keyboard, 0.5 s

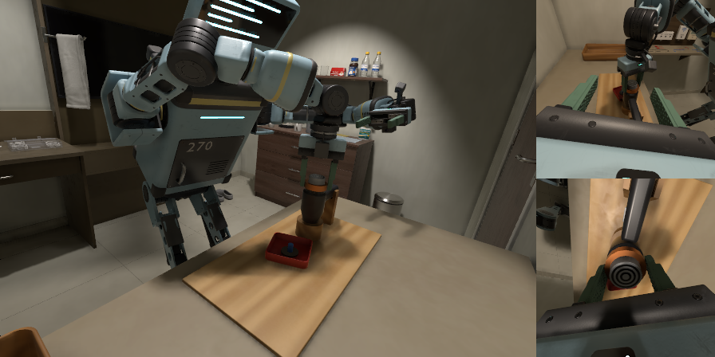R 144 214 630, 0 100 -1, 98 -1 -19, 59. L 311 61 747, -71 19 -68, -66 16 73, 84. Base. Camera 375, 3 32 95, 100 -9 0

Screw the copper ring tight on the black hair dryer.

R> z18
